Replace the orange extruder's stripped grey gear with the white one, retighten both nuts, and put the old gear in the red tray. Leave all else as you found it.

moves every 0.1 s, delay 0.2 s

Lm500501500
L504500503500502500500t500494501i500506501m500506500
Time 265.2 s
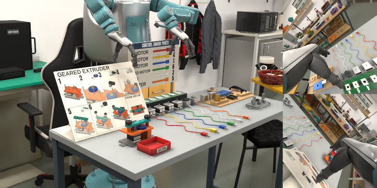C515 R483573661500600500583500444096t515488623i521606624m504606625e420469690 L552573729500600500417500556096t515512623i521394624m504394625e571528804

L509499509500504500500t500489501i500511501m500512500
L519499519500508500500t500488501i500512501m500512500
L530499529500514500500t500487500i500512500m500512500
L538499536500517500500t500488500i500511500m500512500
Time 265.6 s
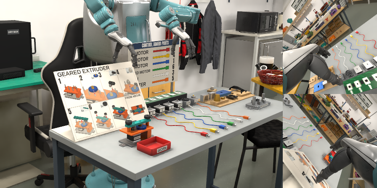C515 R482573660500600500583500444096t515488623i521606624m504606625e420469690 L554573731500600500419500559086t515504624i521403626m504403625e573528807

L540498538500518500500t500488500i500511500m500512500e525491564
L540498538500518500500t500488500i500511500m500512500
L540498538500518501500t500489500i500511500m500512500
L540499539501518501500t500490500i500511500m500511500
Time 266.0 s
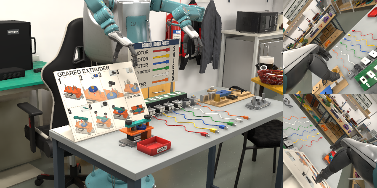C515 R483573661500600500583500444096t515488623i521606624m504606625e420469690 L570572746501600500436501577057t515489624i521417626m504417625e583526829

L540499539500519500500t500492500i500506500m500505500
L539500539500519500500t500498500i500504500m500503500
L538503539500518500500t500501500
L535507537500518500500t500497499i500504499m500503499e493492537
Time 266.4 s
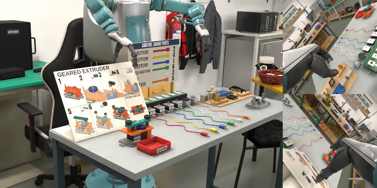C515 R483573661500600500583500444096t515488623i521606624m504606625e420469690 L586572763500600500459500591034t515478625i521429626m504429625e586523855

L532511537500519500500t500498500i500501500m500501500
L529515536501519500500t500496500i500502500m500501500
L526519536501519500500t500500501i500498500m500499500
L522524535500519500500
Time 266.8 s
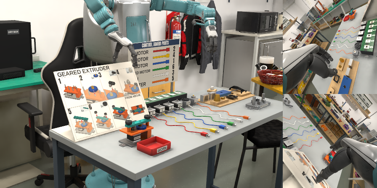C515 R483573661500600500583500444096t515488623i521606624m504606625e420469690 L600575779500600500485500599030t515476624i521431625m504431625e583520872

L519527535500520500500t500501500
L515532534500520499500
L513535533500519499500
L510540532500519500500
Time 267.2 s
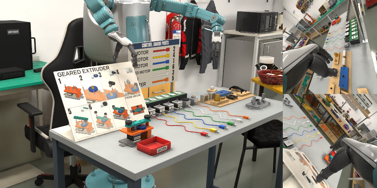C515 R483573661500600500583500444096t515488623i521606624m504606625e420469690 L609586794499600500513500599031t515476625i521430625m504430625e580524878

L507543532501519500500
L505546531501519499500
L504546530500519499500e500518485
L503545524500518499500
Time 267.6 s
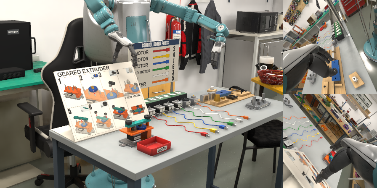C515 R483573661500600500583500444096t515488623i521606624m504606625e420469690 L612603808499600500539500592031t515476625i521430625m504430625e578531877

L503542516500516499500
L501534508501512500500
L501522503501508500500
L500512501501504499500
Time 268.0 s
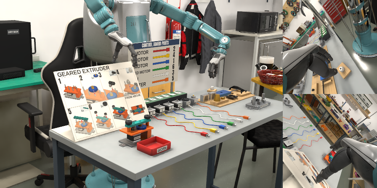C515 R483573661500600500583500444096t515488623i521606624m504606625e420469690 L613621817500600499560501580031t515476625i521430625m504430625e578540869

hold
hold
L501500500500500500500
hold
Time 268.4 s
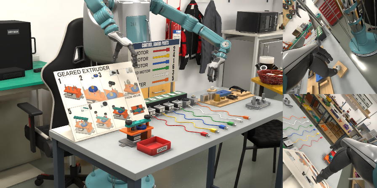C515 R483573661500600500583500444096t515488623i521606624m504606625e420469690 L613626817500600500564500577031t515476625i521430625m504430625e578544863

hold
hold
L500506498
L499513496
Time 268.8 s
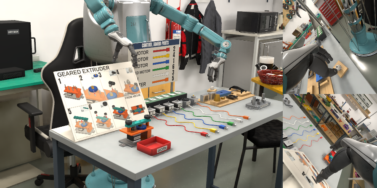C515 R483573661500600500583500444096t515488623i521606624m504606625e420469690 L613626817500600500564500577031t515476625i521430625m504430625e578544862

L498518496
L499520497
L500518499
L500513500
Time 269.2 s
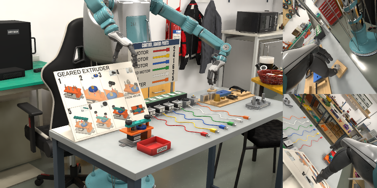C515 R483573661500600500583500444096t515488623i521606624m504606625e420469690 L613631816500600500564500577031t515476625i521430625m504430625e578546858

L501507500
hold
hold
L500500500
